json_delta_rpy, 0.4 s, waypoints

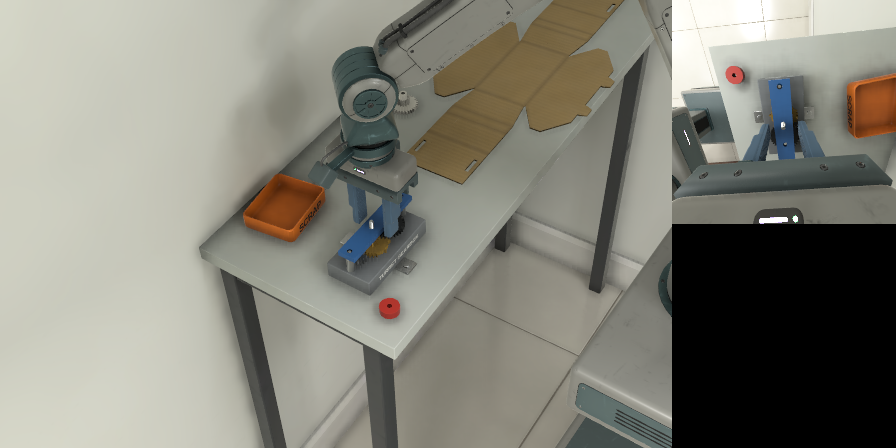R 465 224 68, -1 0 -100, 100 3 -1, 39. Camera -96 917 961, 48 -52 -71, -79 -61 -8

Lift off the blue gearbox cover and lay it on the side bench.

{"arm": {"position": {"x": 0.1, "y": 0.2, "z": 0.1}, "grip": 0.00}}
